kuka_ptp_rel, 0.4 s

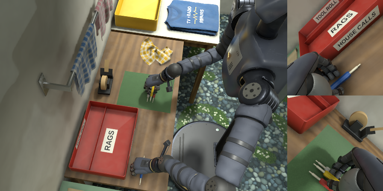R joints -3 13 -33 104 -13 -64 38, 429 -99 808, -1 0 -100, 100 0 -1, 9, tips 15 34 125, 21 58 126, 4 57 126, -12 54 121, -28 54 109. L joints 47 65 -101 98 -1 -27 87, 437 335 795, 0 0 -100, -99 17 0, 24, tips 15 -27 124, 21 -66 126, 4 -67 125, -13 -67 122, -28 -69 109. Torso joints 825. Base. Camera 427 765 2099, 3 -54 -84, -99 -10 3

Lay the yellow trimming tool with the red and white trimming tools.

R: GRIP(15.2)
R: SET_thumb({thumb_x 1.2, thumb_y -14.1, thumb_z 3.2})
R: SET_index({index_x 0.2, index_y 8.7, index_z 1.1})
R: SET_middle({middle_x -0.5, middle_y 7.2, middle_z 1.3})
R: SET_ring({ring_x 0.2, ring_y 5.2, ring_z 0.3})
R: SET_little({little_x -0.2, little_y 3.3, little_z 0.0})
L: GRIP(7.5)
L: SET_thumb({thumb_x 0.1, thumb_y -5.8, thumb_z 0.0})
L: SET_index({index_x 0.0, index_y 8.8, index_z -0.9})
L: SET_middle({middle_x 0.0, middle_y 7.3, middle_z -0.9})
L: SET_ring({ring_x 0.0, ring_y 7.3, ring_z 0.1})
L: SET_little({little_x 0.9, little_y 7.4, little_z 0.0})
